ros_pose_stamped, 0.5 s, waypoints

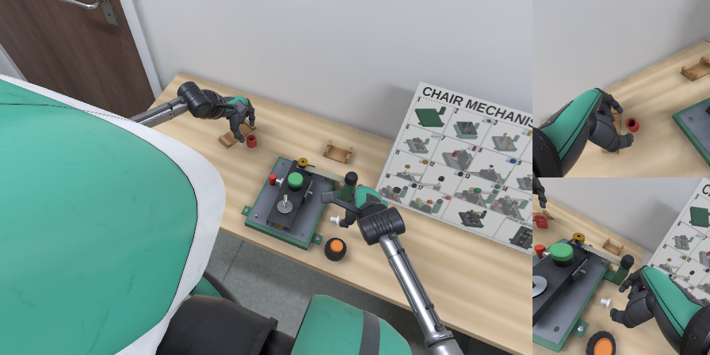R 451 -165 876, -1 25 -97, 100 0 -1, 22, tips 15 21 125, 15 72 125, 6 43 74, -10 40 66, -21 39 60. L 580 157 881, -1 -26 -96, -100 0 1, 29, tips 15 -16 125, 15 -77 125, 7 -43 74, -10 -40 66, -22 -40 59. Base. Camera 9 -166 1664, 49 23 -84, 41 -91 -1
right_pose: {position: {x: 0.4515, y: -0.1653, z: 0.8760}, orientation: {x: -0.700, y: -0.703, z: -0.085, w: 0.090}}
right_gripper: {position: 0.0217}
right_thumb: {thumb_x: 0.0149, thumb_y: 0.0210, thumb_z: 0.1246}
right_index: {index_x: 0.0151, index_y: 0.0723, index_z: 0.1253}
right_middle: {middle_x: 0.0063, middle_y: 0.0433, middle_z: 0.0743}
right_ring: {ring_x: -0.0098, ring_y: 0.0401, ring_z: 0.0659}
right_little: {little_x: -0.0211, little_y: 0.0392, little_z: 0.0597}
left_pose: {position: {x: 0.5798, y: 0.1574, z: 0.8813}, orientation: {x: 0.702, y: -0.699, z: 0.092, w: 0.096}}
left_gripper: {position: 0.0289}
left_thumb: {thumb_x: 0.0150, thumb_y: -0.0164, thumb_z: 0.1245}
left_index: {index_x: 0.0151, index_y: -0.0775, index_z: 0.1251}
left_middle: {middle_x: 0.0066, middle_y: -0.0432, middle_z: 0.0738}
left_ring: {ring_x: -0.0098, ring_y: -0.0396, ring_z: 0.0660}
left_little: {little_x: -0.0219, little_y: -0.0396, little_z: 0.0587}
base: {forward: 0.0000, left: 0.0000, turn_left: 0.000}

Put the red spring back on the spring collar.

right_pose: {position: {x: 0.4514, y: -0.1646, z: 0.8761}, orientation: {x: -0.700, y: -0.703, z: -0.088, w: 0.087}}
right_gripper: {position: 0.0214}
right_thumb: {thumb_x: 0.0145, thumb_y: 0.0211, thumb_z: 0.1239}
right_index: {index_x: 0.0150, index_y: 0.0724, index_z: 0.1253}
right_middle: {middle_x: 0.0057, middle_y: 0.0432, middle_z: 0.0746}
right_ring: {ring_x: -0.0099, ring_y: 0.0401, ring_z: 0.0658}
right_little: {little_x: -0.0212, little_y: 0.0397, little_z: 0.0596}
left_pose: {position: {x: 0.5832, y: 0.1476, z: 0.8425}, orientation: {x: 0.703, y: -0.699, z: 0.093, w: 0.094}}
left_gripper: {position: 0.0290}
left_thumb: {thumb_x: 0.0150, thumb_y: -0.0167, thumb_z: 0.1245}
left_index: {index_x: 0.0150, index_y: -0.0775, index_z: 0.1250}
left_middle: {middle_x: 0.0066, middle_y: -0.0435, middle_z: 0.0735}
left_ring: {ring_x: -0.0098, ring_y: -0.0397, ring_z: 0.0663}
left_little: {little_x: -0.0218, little_y: -0.0396, little_z: 0.0589}
base: {forward: 0.0001, left: 0.0001, turn_left: 0.000}
